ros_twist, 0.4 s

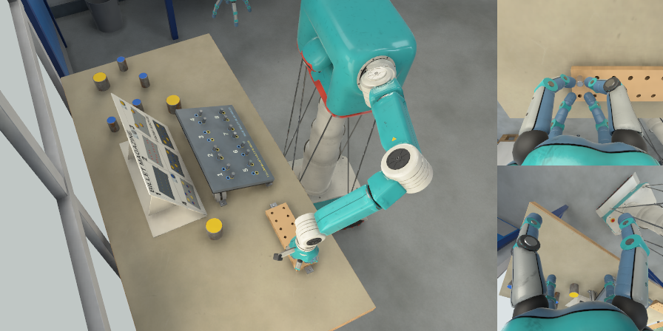R 322 -399 215, 0 0 -100, 0 100 0, 126, tips 0 -73 123, 72 0 123, 0 72 123, -72 0 123. L 351 596 63, 1 0 -100, 82 -57 1, 22, tips 0 18 124, 18 0 123, 0 -18 123, -18 0 123. Base. Camera 625 998 1303, -14 -52 -84, -97 26 0

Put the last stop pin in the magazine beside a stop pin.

right_twist: {linear: {x: 0.000, y: 0.000, z: 0.000}, angular: {x: 0.00, y: 0.00, z: 0.00}}
right_gripper: {position: 0.126}
right_thumb: {thumb_x: 0.000, thumb_y: 0.000, thumb_z: 0.000}
right_index: {index_x: 0.000, index_y: 0.000, index_z: 0.000}
right_middle: {middle_x: 0.000, middle_y: 0.000, middle_z: 0.000}
right_ring: {ring_x: 0.000, ring_y: 0.000, ring_z: 0.000}
left_twist: {linear: {x: -0.001, y: 0.001, z: -0.051}, angular: {x: 0.00, y: 0.02, z: -0.02}}
left_gripper: {position: 0.010}
left_thumb: {thumb_x: 0.000, thumb_y: -0.017, thumb_z: 0.001}
left_index: {index_x: -0.013, index_y: 0.000, index_z: 0.000}
left_middle: {middle_x: 0.000, middle_y: 0.011, middle_z: 0.000}
left_ring: {ring_x: 0.013, ring_y: 0.000, ring_z: 0.000}
cmd_vel: {linear: {x: 0.000, y: 0.000}, angular: {z: 0.000}}
